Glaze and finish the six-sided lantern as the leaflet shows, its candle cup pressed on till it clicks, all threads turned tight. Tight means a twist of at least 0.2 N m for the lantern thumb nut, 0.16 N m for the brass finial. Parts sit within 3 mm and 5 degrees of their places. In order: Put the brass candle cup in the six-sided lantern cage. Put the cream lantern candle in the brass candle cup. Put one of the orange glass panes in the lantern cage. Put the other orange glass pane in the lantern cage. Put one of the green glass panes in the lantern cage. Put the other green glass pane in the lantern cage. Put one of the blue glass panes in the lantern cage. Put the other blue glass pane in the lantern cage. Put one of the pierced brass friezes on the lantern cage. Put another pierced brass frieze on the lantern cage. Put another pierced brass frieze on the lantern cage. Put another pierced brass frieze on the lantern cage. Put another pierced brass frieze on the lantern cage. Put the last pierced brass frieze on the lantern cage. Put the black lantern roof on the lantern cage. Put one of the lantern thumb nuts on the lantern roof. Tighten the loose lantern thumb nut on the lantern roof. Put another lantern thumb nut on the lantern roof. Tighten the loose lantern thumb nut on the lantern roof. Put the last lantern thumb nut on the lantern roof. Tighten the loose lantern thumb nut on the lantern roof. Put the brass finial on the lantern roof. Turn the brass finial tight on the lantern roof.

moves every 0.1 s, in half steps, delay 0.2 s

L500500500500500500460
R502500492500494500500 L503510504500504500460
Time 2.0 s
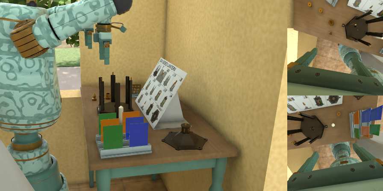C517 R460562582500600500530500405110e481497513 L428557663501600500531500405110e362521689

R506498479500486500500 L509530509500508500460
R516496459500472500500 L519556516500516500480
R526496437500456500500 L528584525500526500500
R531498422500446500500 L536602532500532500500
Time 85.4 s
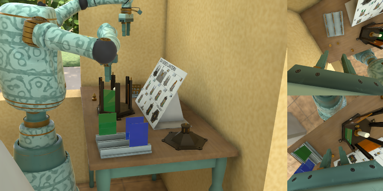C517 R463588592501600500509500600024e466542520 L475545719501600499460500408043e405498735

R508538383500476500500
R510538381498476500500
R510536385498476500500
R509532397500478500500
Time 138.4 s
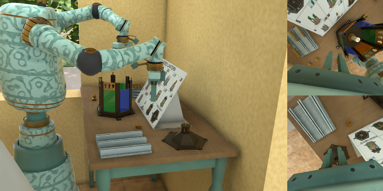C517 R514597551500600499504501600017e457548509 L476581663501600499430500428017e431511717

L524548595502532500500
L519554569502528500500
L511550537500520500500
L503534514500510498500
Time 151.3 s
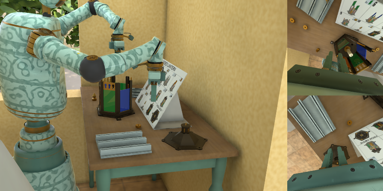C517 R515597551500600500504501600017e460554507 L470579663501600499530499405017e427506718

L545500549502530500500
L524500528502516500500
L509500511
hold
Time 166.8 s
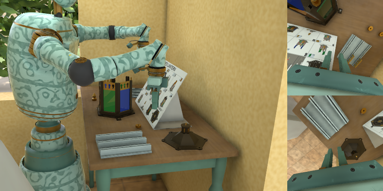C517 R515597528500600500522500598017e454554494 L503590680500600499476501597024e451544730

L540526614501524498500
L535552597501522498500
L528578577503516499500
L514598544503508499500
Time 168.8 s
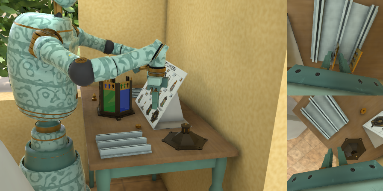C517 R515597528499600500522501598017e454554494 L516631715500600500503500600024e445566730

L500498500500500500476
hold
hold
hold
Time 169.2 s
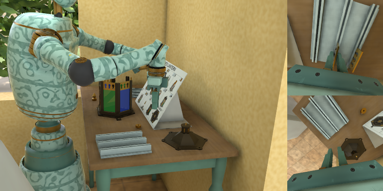C517 R515597528499600500522501598017e454554494 L516631715500600500503500600003e445566730

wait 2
L498478499
L496454495
L485426478499504497500
L470410456499508497500
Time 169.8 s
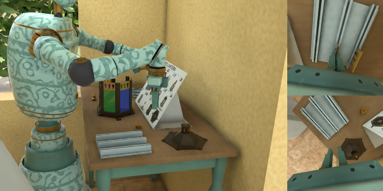C517 R515597528499600500522501598017e454554494 L516630715500600500503500600003e445566731

L455412432499510497500
L443422413498510499500
L437432408498510499500
L436434405498510499500
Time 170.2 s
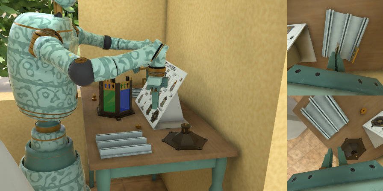C517 R515597528499600500522501598017e454554494 L510613706503600500508500600003e442559735

L435432402498508499500
L435432402498508499500
L437432403498510499500
L436434405498510499500
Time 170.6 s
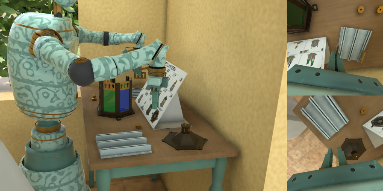C517 R515597528499600500522501598017e454554494 L497599687506600499514500599003e442553737

L434434404497510496500
L436438405497510496500
L439458407499510497500
L445486417499510497500
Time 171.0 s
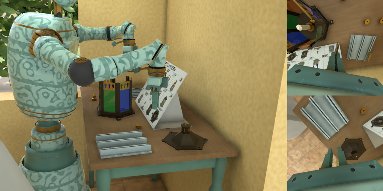C517 R515597528499600500522501598017e454554494 L484585667508600498521500598003e449544732

L465516447498508499500
L484532480
L495524497
hold
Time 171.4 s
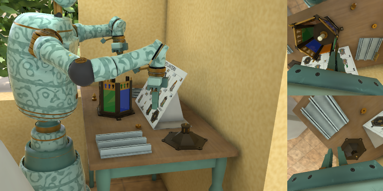C517 R515597528499600500522500598017e454554494 L473581650511599497528500596003e458539723

hold
hold
L500500500
L499504502
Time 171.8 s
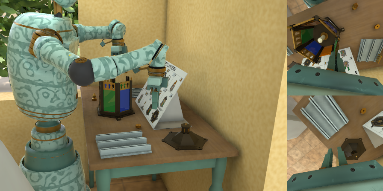C517 R515597528499600500522500598017e454554494 L473584650510599496528501596003e458541723

L497508501
L497510501
L497510501
L495508502
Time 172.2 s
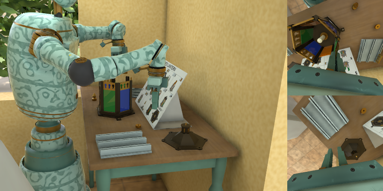C517 R515597528499600500522500598017e454554494 L473585650510599496528501596003e458542723

L493506501
L496506500503500504500
L500508500503500506500
L500508500502500508500
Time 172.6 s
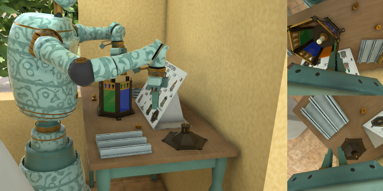C517 R515597528499600500522501598017e454554494 L472587650510599496528501596003e458544723

L500508500502500508500
L500504500502500505500
hold
hold
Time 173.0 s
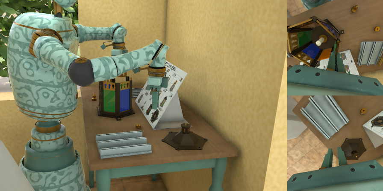C517 R515597528499600500522501598017e454554494 L472589650505600499528500596003e459544722

L500510500501500503500
L500522500502500505500
L500530500502500505500
L498530499
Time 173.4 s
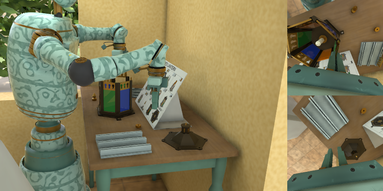C517 R515597528500600500522500598017e454554494 L472591650503600499528500596003e459545722

L500524500
L498516499
hold
hold
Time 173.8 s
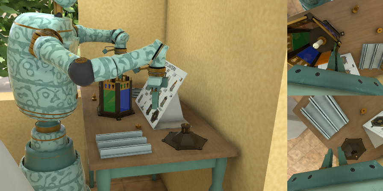C517 R515597528499600500522501598017e454554494 L473597650500600500528500596003e459549721

hold
L498500499500500500514
hold
hold
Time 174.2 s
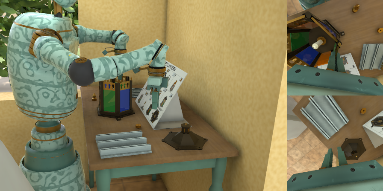C517 R515597528499600500522501598017e454554494 L473598650500600500528500596003e459550721

hold
L499488502
L499470502
L504448509
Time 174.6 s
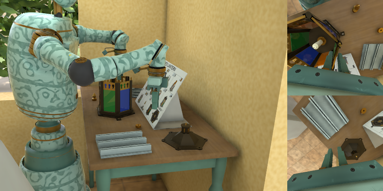C517 R515597528499600500522501598017e454554494 L472598650500600500528500596017e459550721

L512430523500496500500
L527444547500492500507
L542486578500492500500
L551526599502490501500
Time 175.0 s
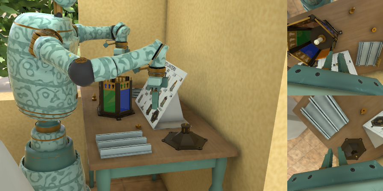C517 R515597528499600500522500598017e454554494 L474586653501600500526500596017e458542723

L554544605502490501500
L553550602500492500500
L552552600500492500500
L551554601501492498500
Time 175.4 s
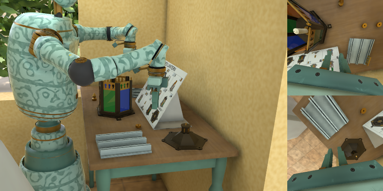C517 R515597528499600500522500598017e454554494 L485591674500600500520500598024e448545733

L553554602501492498500
L554552601501490498500
L552552600503490499500
L552552600503492499500
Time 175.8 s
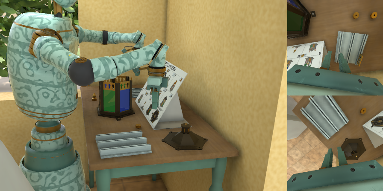C517 R515597528500600500522500598017e454554494 L497602695499600499514501599024e439552739

L553554598501492498500
L551554597501492498500
L550548592502492496500
L542540578502494496500
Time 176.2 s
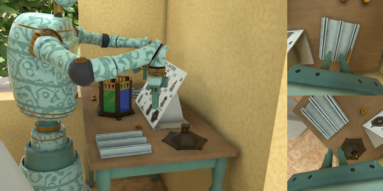C517 R515597528500600500522500598017e454554494 L508613716499600499507501600024e438557738

L529530555
L517518532501498498500
hold
L502502501
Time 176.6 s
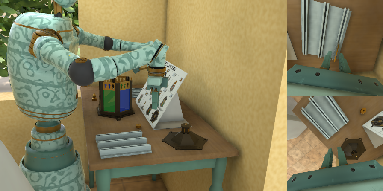C517 R515597528500600500522501598017e454554494 L516621731500600499504501600024e443561734

hold
hold
hold
L500514500
L500530500
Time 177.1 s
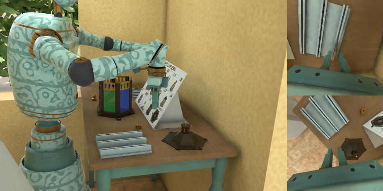C517 R515597528499600500522501598017e454554494 L516621731500600499503501600024e443561733

L501540498
L500540500
L500528500
L498514499
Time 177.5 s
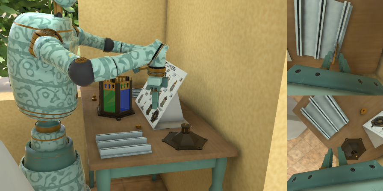C517 R515597528499600500522501598017e454554494 L516627731500600499503501600024e444564732

hold
L499500502
hold
L500500500501500498476
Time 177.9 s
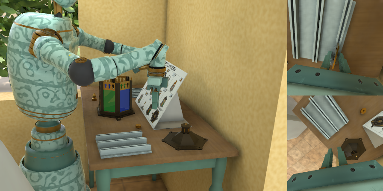C517 R515597528499600500522501598017e454554494 L516631731500600499503501600024e444566731

L498498499
L498498499500500500500
hold
L500498500
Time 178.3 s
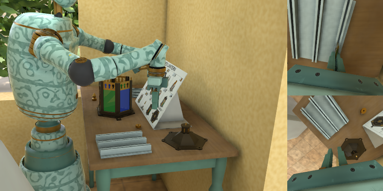C517 R515597528499600500522501598017e454554494 L516631731501600500503500600003e444566731

hold
hold
L500478500
L500456500500502500500
L499424497502514501500
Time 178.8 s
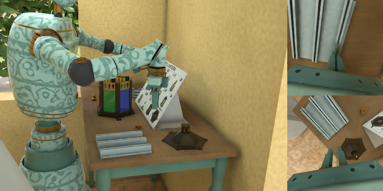C517 R515597528499600500522501598017e454554494 L516631731501600500503500600003e444566731

L497398494502526501500
L495380488502532501500
L490380476503536504500e502446513
L485394453503540504500
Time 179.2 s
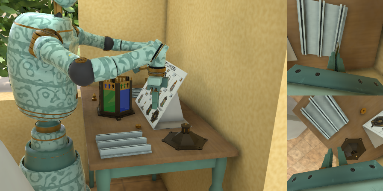C517 R515597528499600500522501598017e454554494 L516616731501600501513499599003e443560734

L476410427503540504500
L468438405503538504500
L463458388501536503500
L462472383501534503500
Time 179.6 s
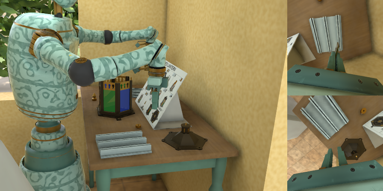C517 R515597528499600500522501598017e454554494 L513594721500600503539497592003e443551736

L461474380501534503500
L460474382502534505500
L460472382502534505500
L462474383500532504500
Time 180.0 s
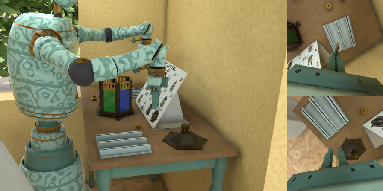C517 R515597528499600500522501598017e454554494 L506587698500600505561496579003e446547734

L463474381500532504500
L460472382501534503500
L459472379501534503500
L460474382500532504500
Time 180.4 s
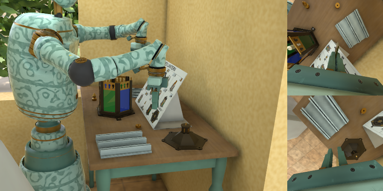C517 R515597528499600500522501598017e454554494 L498582673499600507578497562003e455542726

L462478383502534505500
L464500396502536505500
L470526413500536504500
L481540448499526502500
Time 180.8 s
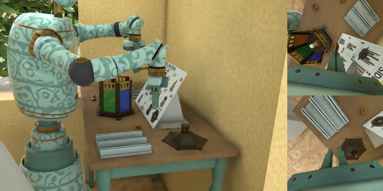C517 R515597528499600500522501598017e454554494 L490577648498600509591498541003e466536710

L492540482
L498524499
L499508502499500502500
hold
